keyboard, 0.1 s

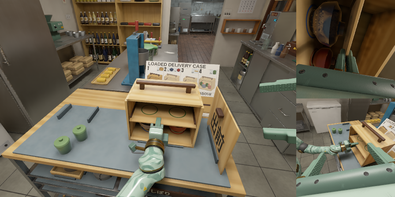R 234 168 224, -78 40 48, 41 -25 88, 110. L 45 423 465, 16 -1 99, 0 -100 -1, 6. Base. Head 9 33. Camera 1371, 0 55 84, 100 0 0

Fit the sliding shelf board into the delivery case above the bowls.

L> d1 w5 x6
